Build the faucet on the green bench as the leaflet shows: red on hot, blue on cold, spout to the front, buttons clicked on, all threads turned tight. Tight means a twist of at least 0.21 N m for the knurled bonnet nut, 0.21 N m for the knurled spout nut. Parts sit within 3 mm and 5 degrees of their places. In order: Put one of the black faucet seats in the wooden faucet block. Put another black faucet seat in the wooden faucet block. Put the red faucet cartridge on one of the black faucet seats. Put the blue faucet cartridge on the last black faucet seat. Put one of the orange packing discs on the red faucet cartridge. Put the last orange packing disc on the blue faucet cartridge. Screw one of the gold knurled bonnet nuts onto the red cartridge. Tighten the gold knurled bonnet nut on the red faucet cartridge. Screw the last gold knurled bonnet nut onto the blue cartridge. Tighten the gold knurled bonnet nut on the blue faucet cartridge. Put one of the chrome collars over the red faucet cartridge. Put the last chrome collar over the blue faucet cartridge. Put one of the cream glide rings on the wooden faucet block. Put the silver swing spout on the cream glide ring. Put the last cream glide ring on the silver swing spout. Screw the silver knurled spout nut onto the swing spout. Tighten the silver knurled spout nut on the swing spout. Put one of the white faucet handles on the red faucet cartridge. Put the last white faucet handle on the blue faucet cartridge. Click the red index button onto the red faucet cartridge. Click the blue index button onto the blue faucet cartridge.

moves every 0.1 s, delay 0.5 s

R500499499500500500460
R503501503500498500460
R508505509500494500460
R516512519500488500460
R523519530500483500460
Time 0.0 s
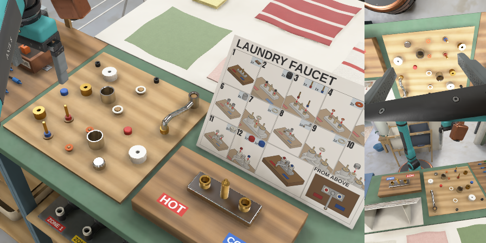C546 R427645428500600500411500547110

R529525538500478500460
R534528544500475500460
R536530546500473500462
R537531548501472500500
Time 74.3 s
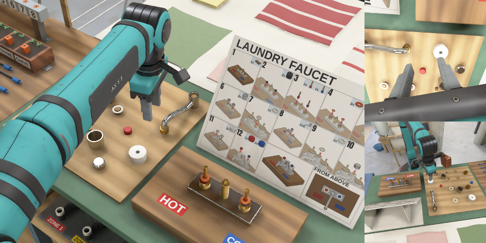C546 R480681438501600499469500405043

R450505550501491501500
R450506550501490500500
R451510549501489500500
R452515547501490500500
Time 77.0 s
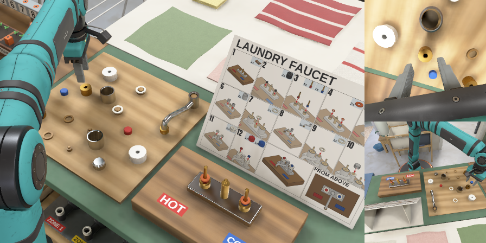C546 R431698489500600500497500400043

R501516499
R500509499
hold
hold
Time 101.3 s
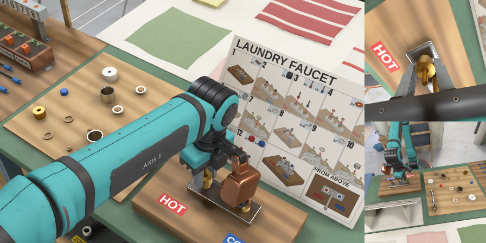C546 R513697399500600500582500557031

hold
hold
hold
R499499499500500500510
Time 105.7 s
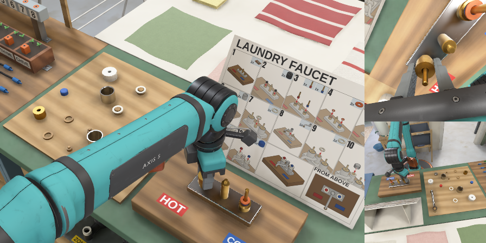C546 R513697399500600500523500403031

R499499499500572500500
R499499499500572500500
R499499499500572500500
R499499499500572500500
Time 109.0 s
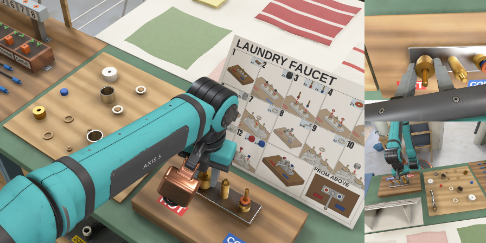C546 R513698399500600500592500460031

R500499500500450500500
R499499500500436500500
R499499499500431500500
R499499499500430499500
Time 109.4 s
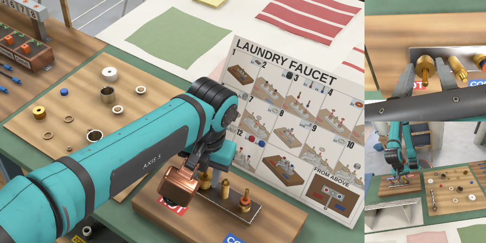C546 R513698399500600500592500460038

R499499499500429499500
R499499499500429499500
R499499499500429500500
R500499499500430500500
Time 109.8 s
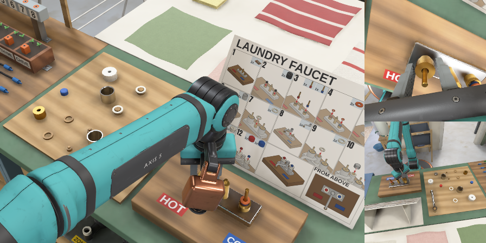C546 R513697399499600500599501512038

R500499499500430500500
R500499499501430500500
R499499499501429500500
R499499499501429500500
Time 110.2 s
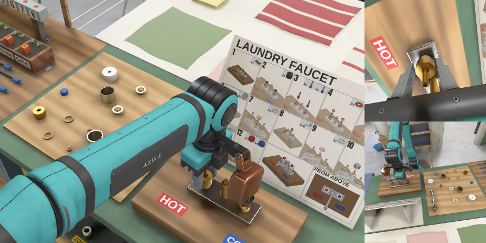C546 R513697399500600500560500580038

R499499499500429500500
R499499500500430500500
R499499500500430500500
R500498500500430500500
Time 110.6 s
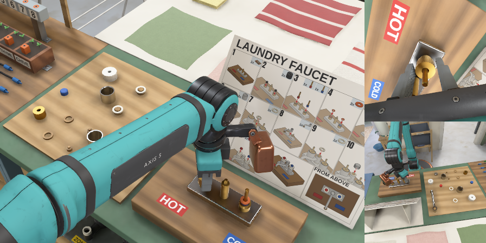C546 R513697399500600500484500599038

R500498499501429500500
R500499499500429500500
R499499499500429501500
R499499499500430500500
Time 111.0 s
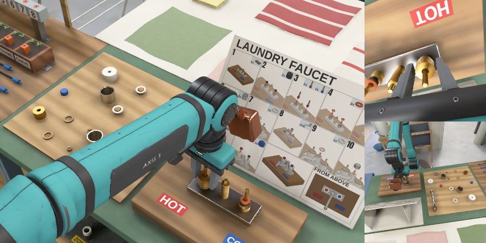C546 R513698399500600500418500557038

R499499499500430501500
R500499499500430500500
R500499499500429500500
R500499500500434500500
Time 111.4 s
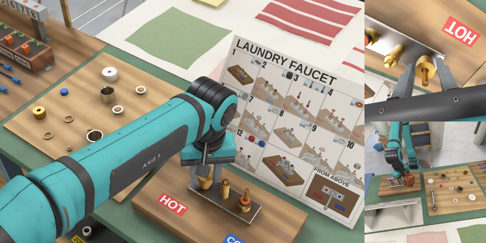C546 R513697399501600500402500480038

R499499500500454500500
R499499500500476500462
hold
hold
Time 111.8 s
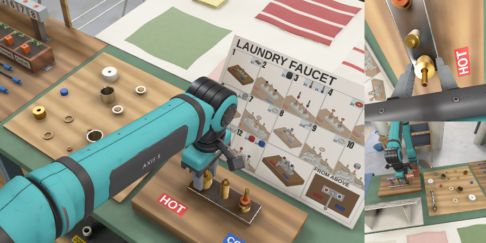C546 R513697399500600500446500416038

hold
R500499499500505500500
R500499499500524500500
R500499499500546500500
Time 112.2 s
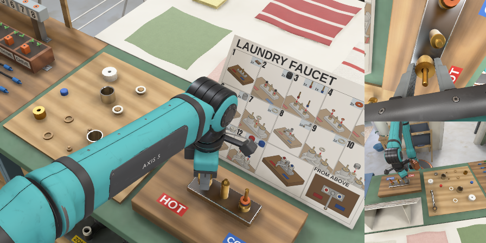C546 R513697399500600500493500400031

R500499499500563500500
R499499499500569501500
R499499499500571501500
R499499499500571501500
R499499499500572500500
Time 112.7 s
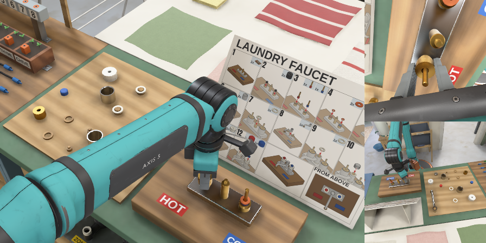C546 R513697399500600500487500401031

R499499499500572500500
R499499499500572500500
R499499499500571500500
R499499498500571500500
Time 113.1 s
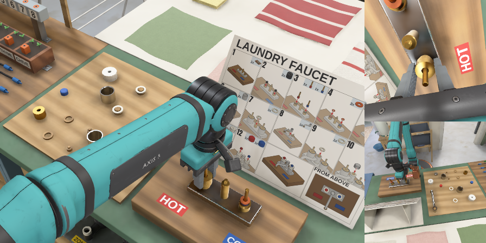C546 R513697399500600500424500435031

R499499499500571500500
R499499499500571500500
R499499499500571500500
R499499499500572500500
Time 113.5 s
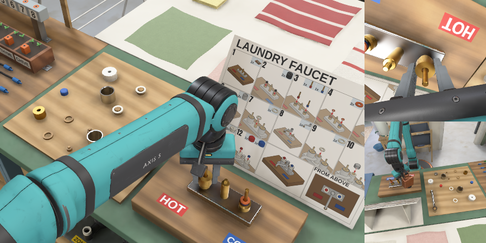C546 R513698399500600500401500511031

R499499499500572500500
R499499499500572500500
R499499499500571500500
R499499499500571500500
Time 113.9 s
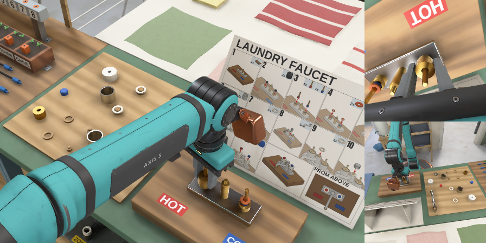C546 R513698399500600500440500580031

R499499499500571500500
R499499499500572500500
R499499499500570500500
R499499499500561500500
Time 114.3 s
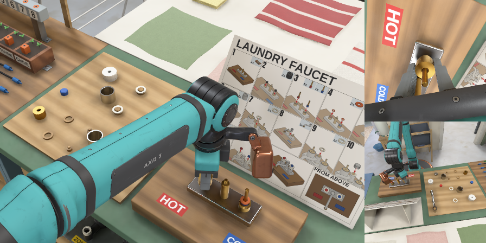C546 R513698399500600500517500599031

R499499499500548500500
R499499500500536500500
R499499500500525500500
R499499500500515500500
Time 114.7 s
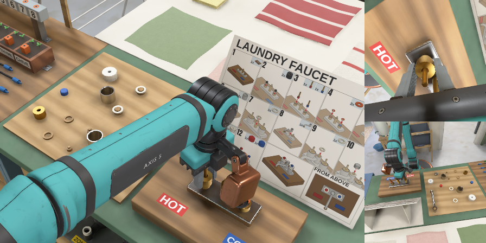C546 R513698399500600500582500557032

hold
hold
hold
R499499499500501500510
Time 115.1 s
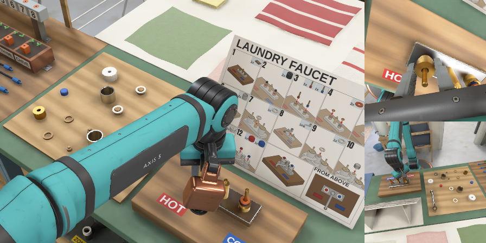C546 R513698399500600500600500500032

R499499499500501500509
hold
R499492499
R499483499
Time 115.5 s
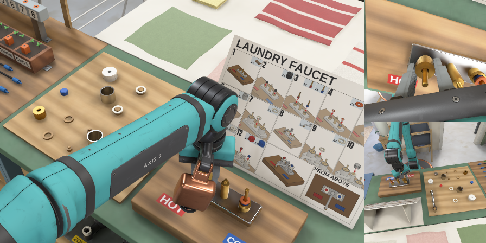C546 R513698399500600500599500488031

R498467501
R495454502500500500503
R485451508500498500500
R473459515500494500500
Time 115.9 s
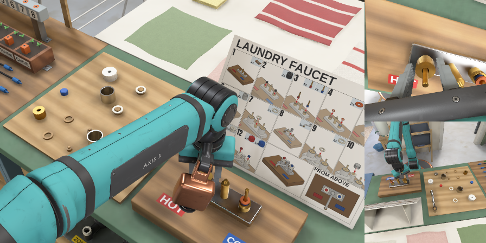C546 R513698399500600500599500487040

R460472523500481500500
R452485529501464500500
R445494532501453500500
R441499534501451501500
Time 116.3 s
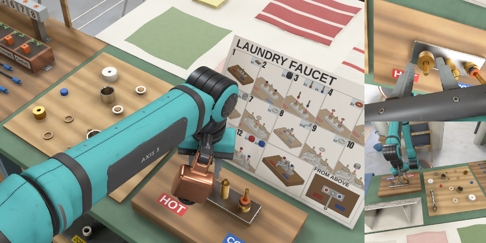C546 R512689399500600500599500487040

R438502535500454501500
R437504536500456501500
R436505537500457500500
R436505537501457500500
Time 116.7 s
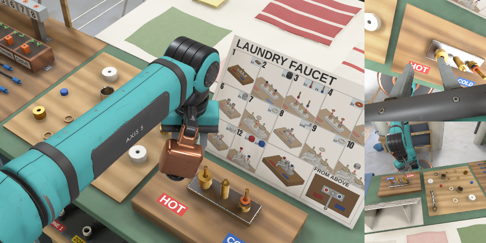C546 R502679405500600499600500504043

R436505537501457501500
R436505537501457501500
R436504537500457501500
R436505537500458501500
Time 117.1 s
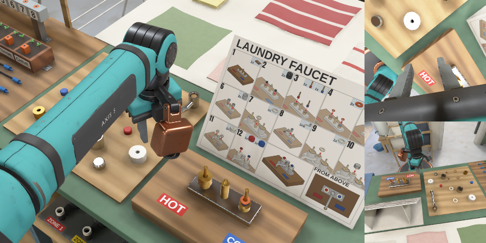C546 R483679417500600499584500554043

R437505537500458501500
R437505537501458501500
R437505537501457501500
R437504537501457501500
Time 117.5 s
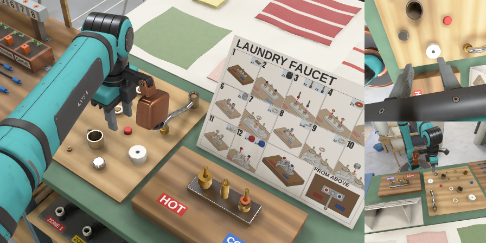C546 R462681429501600500549500587043

R439506536500452501500
R443507533500447501500
R449509530500449501500
R455511526501458501500
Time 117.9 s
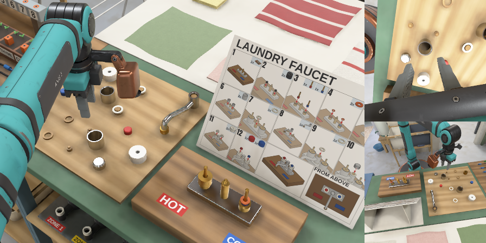C546 R442683441501600499503501600043

R459517524501472501500
R462525522
R469530518
R480528511
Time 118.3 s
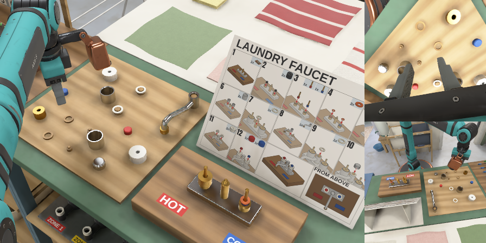C546 R422684453501600499452501588043

R490520505
hold
hold
R500500499
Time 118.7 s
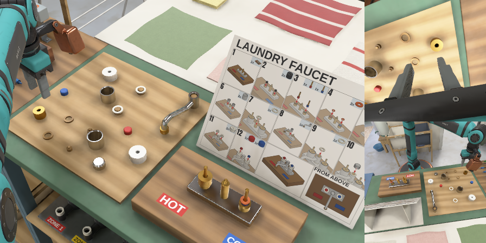C546 R407690462501600500422501563043

hold
hold
hold
hold
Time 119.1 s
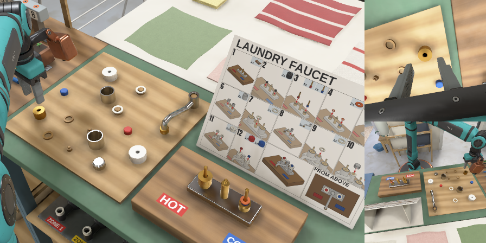C546 R402698465500600500422500562043

R501498498
hold
hold
R501498499
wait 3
R500507498
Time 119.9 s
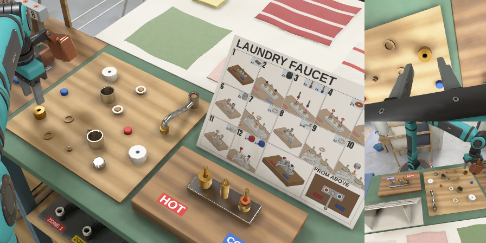C546 R402698465500600500422500563043

R500516498
R501527498
R501533499
R501532499
R500526499
R500517498
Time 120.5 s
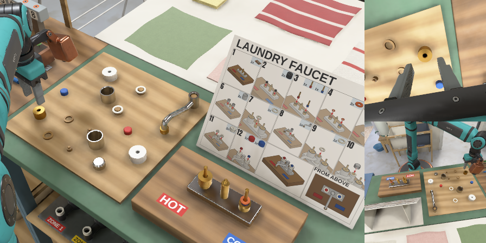C546 R402699465500600500422500563043

R500509498
hold
hold
hold
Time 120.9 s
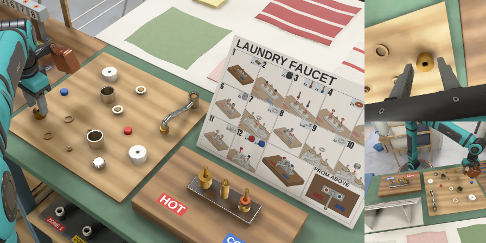C546 R402709465500600500422500562043

R500499499500499500477
hold
hold
hold
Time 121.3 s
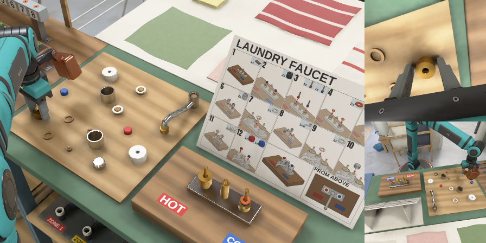C546 R402713465500600500422500563043

hold
hold
R501489499
R501477499
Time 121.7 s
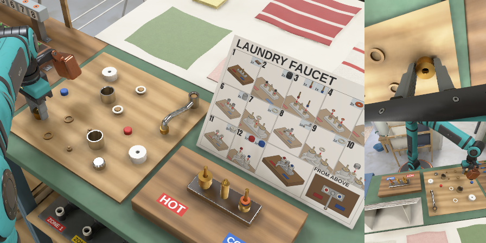C546 R402713465500600500421500562031

R502458499
R504445497
R511436492
R520436486500499500500
R531444479500493500500
R540455474500485500500
R548468470500471500500
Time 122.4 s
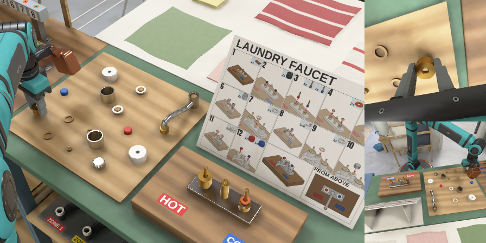C546 R402708465500600500421500562031

R555477466500459500500
R559484463500455500500
R562488461500458499500
R563491460500462499500
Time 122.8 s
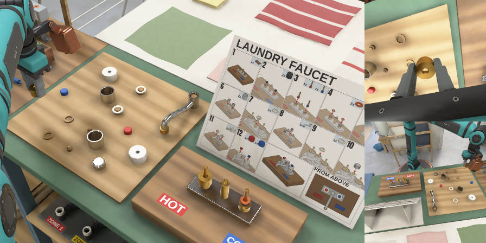C546 R408688462500600500420500561031

R563492459500464499500
R563493460500464500500
R563492460500464500500
R563492460500464499500
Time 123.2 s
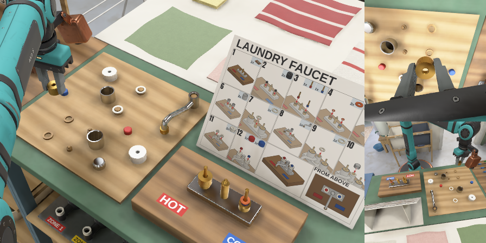C546 R424679452499600500403499526031

R563492460500465499500
R563492460500465499500
R563493460500465499500
R563493460499464499500
